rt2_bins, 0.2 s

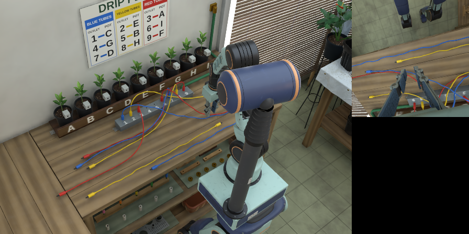R 389 -135 145, 11 -7 -99, -2 100 -8, 26. Base. Camera -536 780 1486, 54 -41 -73, -58 -82 4

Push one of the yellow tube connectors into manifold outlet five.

0 125 107 111 133 140 147 206 128 128 128
